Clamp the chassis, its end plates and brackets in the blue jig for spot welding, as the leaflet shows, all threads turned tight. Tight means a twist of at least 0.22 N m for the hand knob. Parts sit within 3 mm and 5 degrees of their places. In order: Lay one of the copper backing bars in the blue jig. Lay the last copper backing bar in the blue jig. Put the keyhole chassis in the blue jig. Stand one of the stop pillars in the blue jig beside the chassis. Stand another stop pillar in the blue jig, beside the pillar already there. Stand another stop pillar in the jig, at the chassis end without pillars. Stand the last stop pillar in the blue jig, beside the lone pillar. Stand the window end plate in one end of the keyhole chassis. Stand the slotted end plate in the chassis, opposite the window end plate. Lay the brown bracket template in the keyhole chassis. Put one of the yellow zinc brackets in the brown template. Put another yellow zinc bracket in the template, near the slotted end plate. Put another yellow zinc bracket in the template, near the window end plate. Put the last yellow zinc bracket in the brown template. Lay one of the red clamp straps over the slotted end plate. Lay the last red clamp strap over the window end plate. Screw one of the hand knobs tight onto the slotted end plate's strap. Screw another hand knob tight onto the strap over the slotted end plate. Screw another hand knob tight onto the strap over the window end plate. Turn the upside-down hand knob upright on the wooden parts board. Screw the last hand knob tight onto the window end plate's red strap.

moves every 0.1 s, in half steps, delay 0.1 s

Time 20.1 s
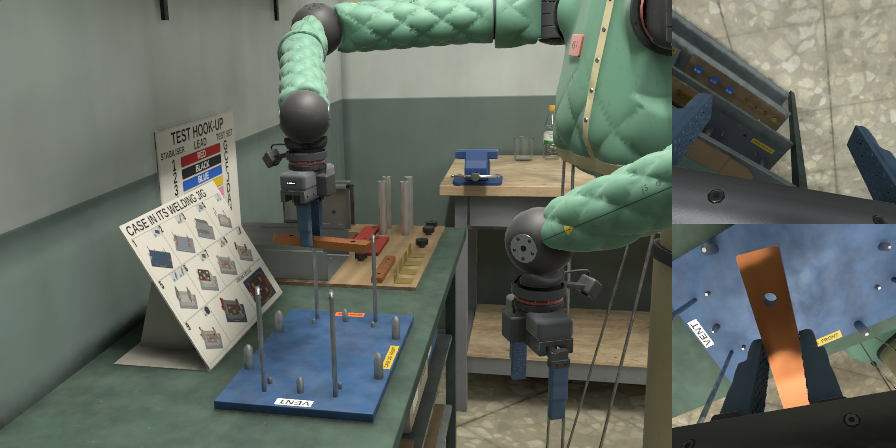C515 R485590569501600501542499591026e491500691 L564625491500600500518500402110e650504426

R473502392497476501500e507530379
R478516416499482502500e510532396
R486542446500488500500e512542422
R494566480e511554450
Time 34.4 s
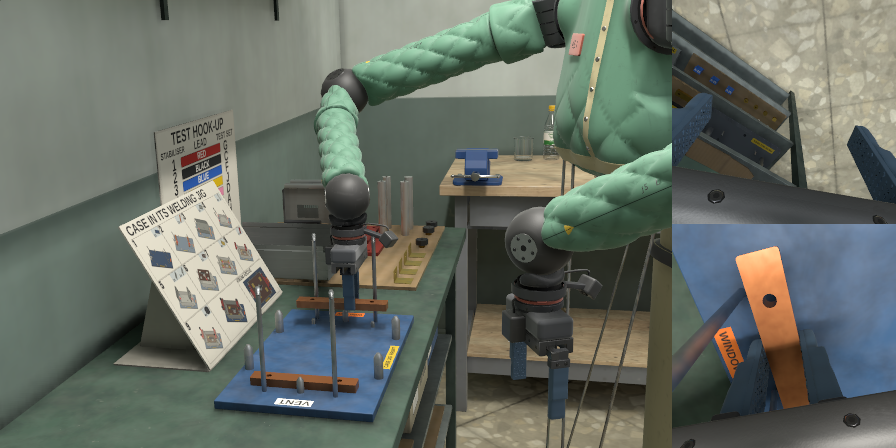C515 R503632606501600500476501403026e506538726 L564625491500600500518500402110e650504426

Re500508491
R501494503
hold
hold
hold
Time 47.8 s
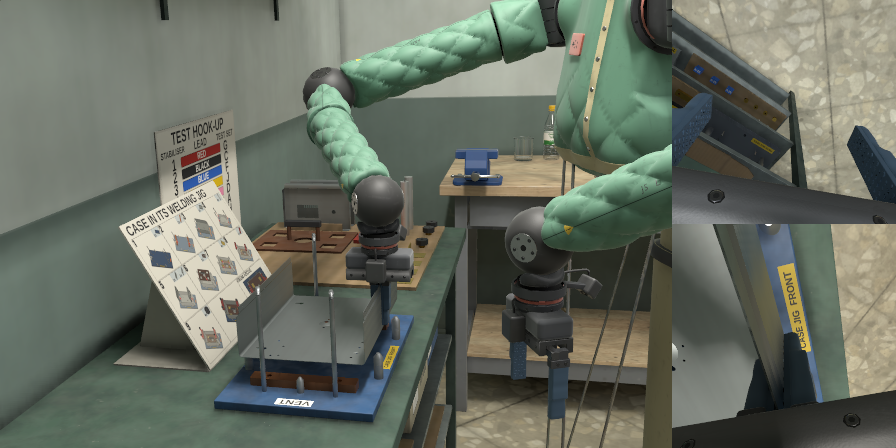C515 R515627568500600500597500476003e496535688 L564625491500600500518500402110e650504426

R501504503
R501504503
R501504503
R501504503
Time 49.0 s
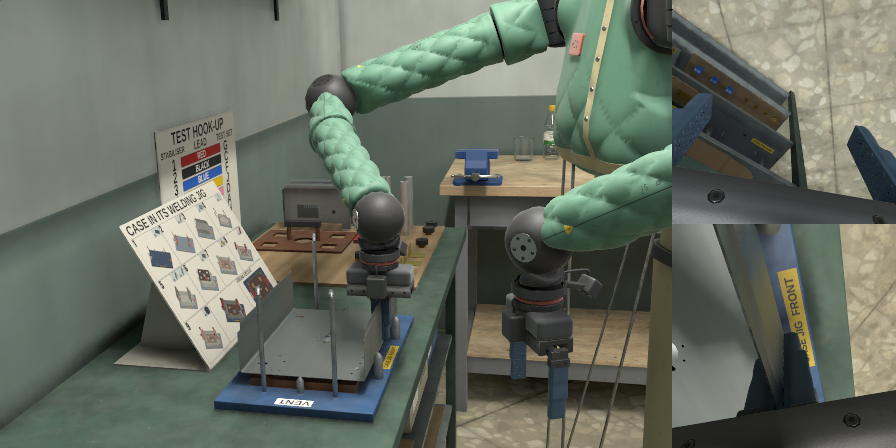C515 R515634569500600500597500476003e498539688 L564625491500600500518500402110e650504426

R501504503e500504489
Re500502489
hold
R499494502
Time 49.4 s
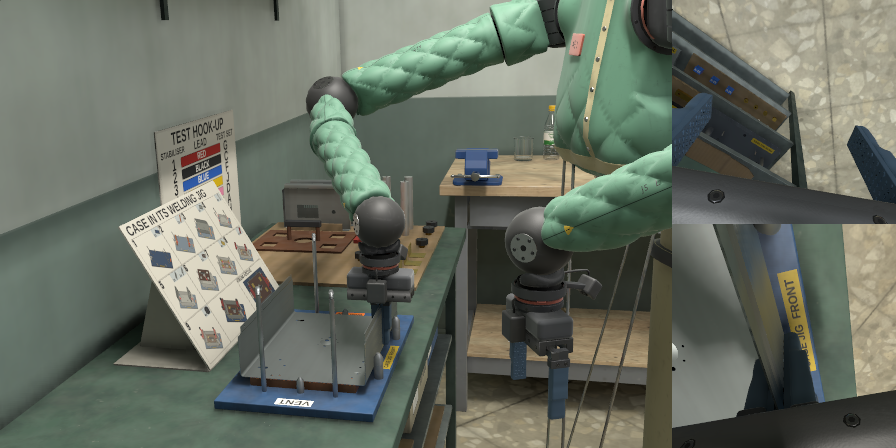C515 R515636569500600500597500476003e498540688 L564625491500600500518500402110e650504426

hold
R499498502500500500511
hold
hold
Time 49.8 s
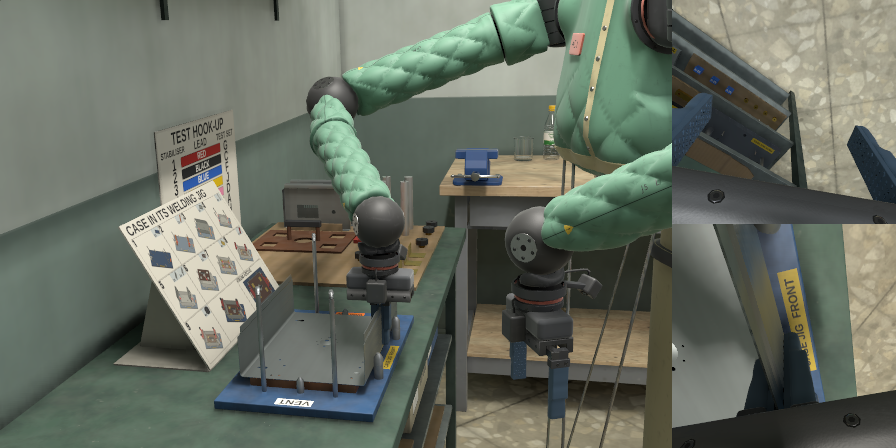C515 R515636569501600500597499476003e498540688 L564625491500600500518500402110e650504426

hold
hold
R503498503
hold
hold
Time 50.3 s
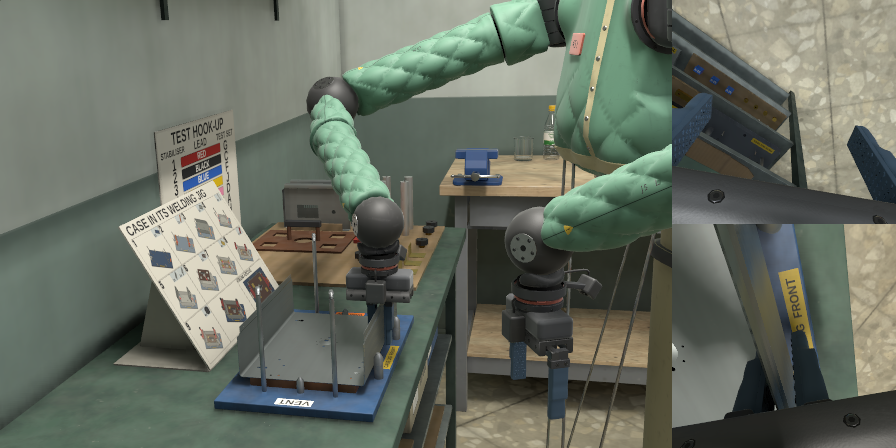C515 R515636569500600500597500476014e498540687 L564625491500600500518500402110e650504426

hold
R501476503
R502450501e490472493
R501418503e486454498
R501396507e485446504
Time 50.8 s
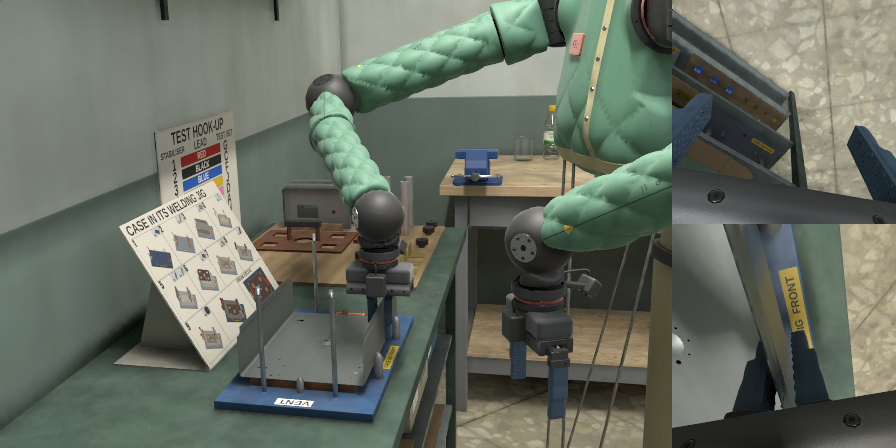C515 R515632569500600500597500476014e497537688 L564625491500600500518500402110e650504426

R502382525500504500500e486442527
R504388550500506500504e489440545
R504402582500510500500
R503420604500514500506
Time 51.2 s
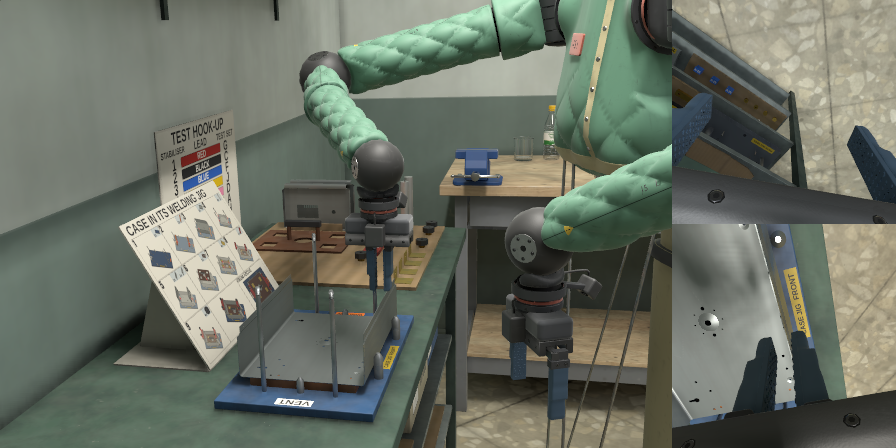C515 R515609574499600500597500474014e494524695 L564625491500600500518500402110e650504426

R503434619500516500500
R506442622501516498500e520462615
R505454629501518498500
R504468631503520499503
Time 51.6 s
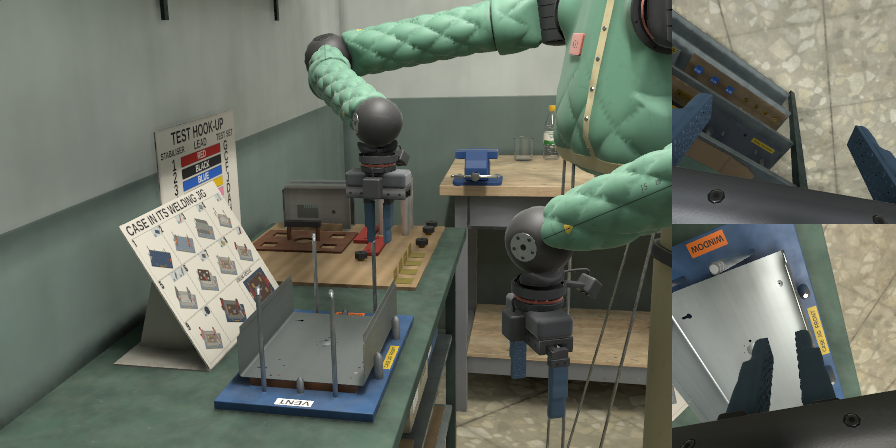C515 R517595596499600499593500464020e498515719 L564625491500600500518500402110e650504426

R505484633503518499500
R505494635500518500500e560488628
R506502638500518500500e569484632
R506502638500518500504
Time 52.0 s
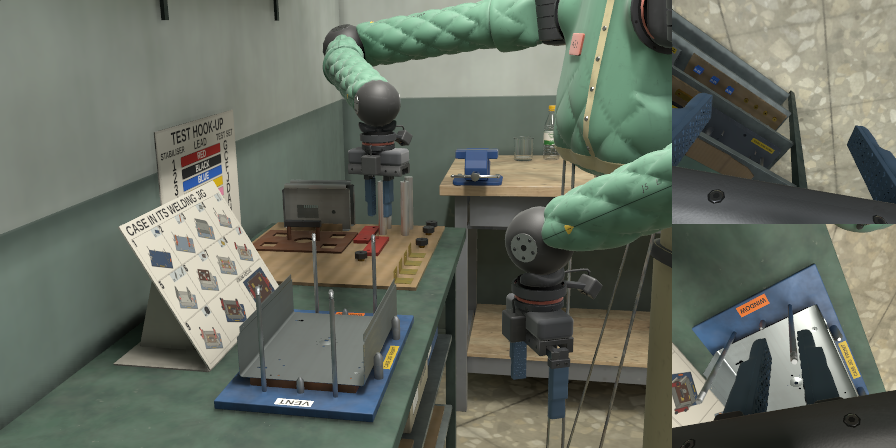C515 R518591623499600499588500452023e509511747 L564625491500600500518500402110e650504426

R506502636503518499500
R505502633503518499500
R504502637500520500500e607482616
R505502635500520500503
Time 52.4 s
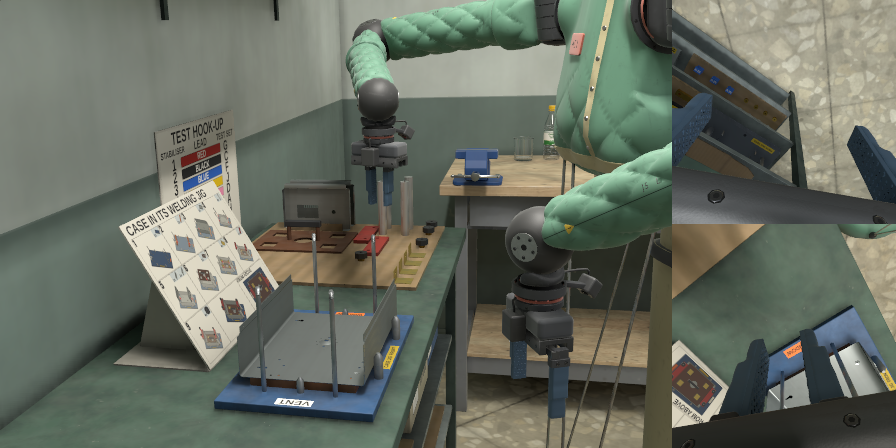C515 R520592651500600500581500441027e529509774 L564625491500600500518500402110e650504426

R505502635500518500500
R506502636500518500500
R505502635502518501500
R505502635502520501503
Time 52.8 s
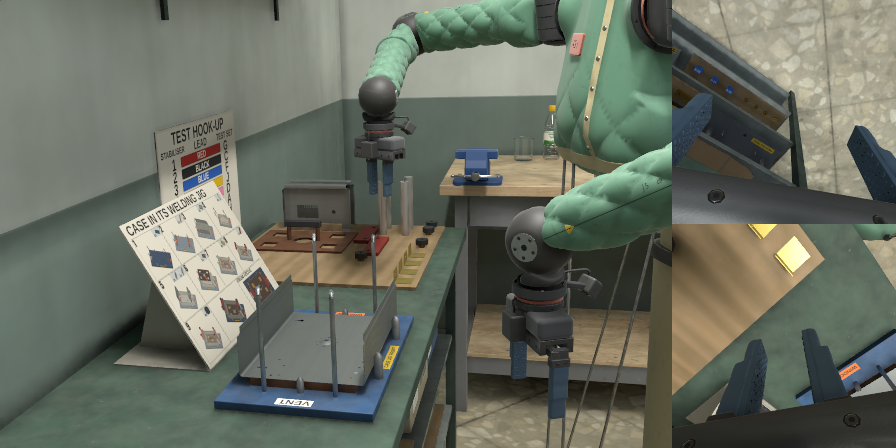C515 R521592679500600499572500431030e557505796 L564625491500600500518500402110e650504426

R504502632500518500500
R504502632501518498500
R505502635503518499500
R506500631502518501503
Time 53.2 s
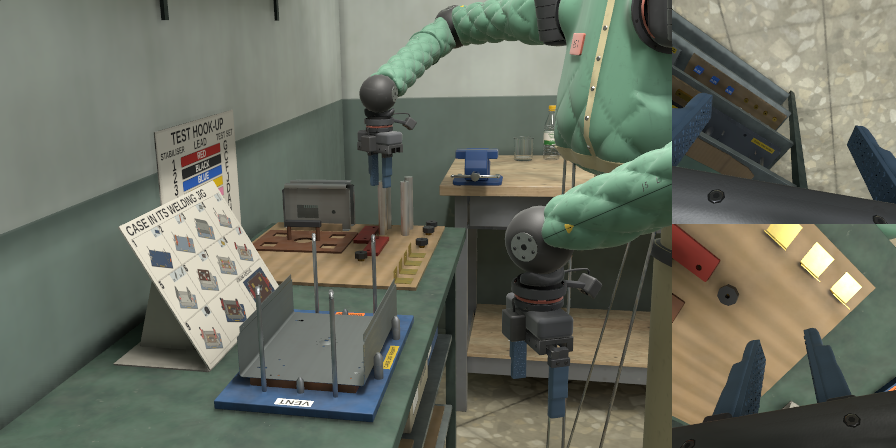C515 R522593707500600500562500421033e587501810 L564625491500600500518500402110e650504426

R505500633500520500500e614484523
R505502633500520500500e608490518 Le496504500
R504502631500518500500e597494512
R505500633502518501504e588490508
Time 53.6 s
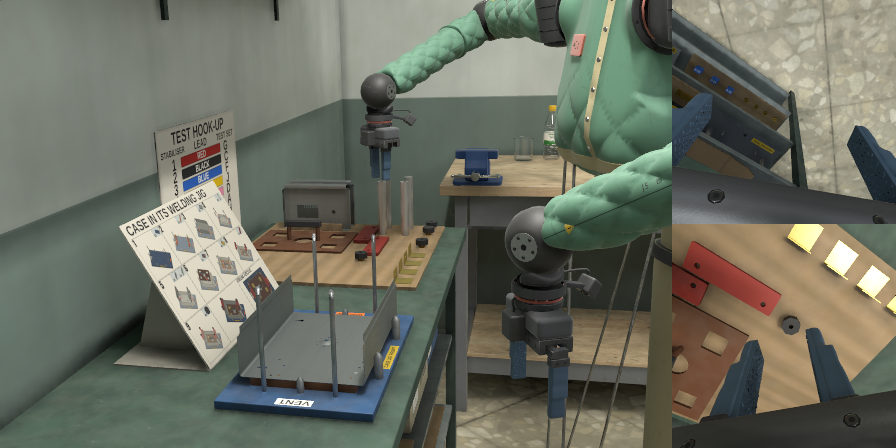C515 R524594735500600500550500414036e613498815 L564625491500600500518500402110e650505426

R506502631502518501500e577490503
R505502635502518501500e571494502
R504502631500518500500
R506502622500518500500
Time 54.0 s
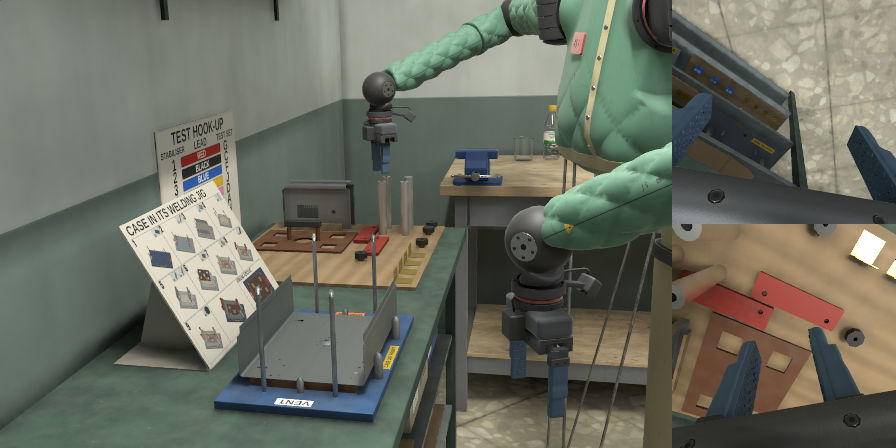C515 R525595763500600500539500408040e632496816 L564625492500600500518500402110e650504426

R506510601502514501500
R505520579502510501503e513504499
R502530540502506501500
R501534513
